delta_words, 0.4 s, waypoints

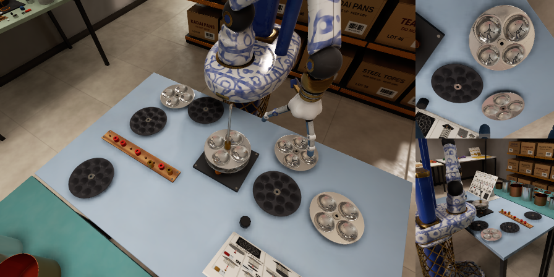R 270 571 439, 3 100 1, 94 -3 -34, 142, tips 0 -103 132, 89 51 133, -89 51 133. Base. Camera 1515, -2 82 58, 100 3 0

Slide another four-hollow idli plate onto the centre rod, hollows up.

R right 43 down 82 away 2 cw 2 tipleft 3t500500500i500500500m499500500 B500500500
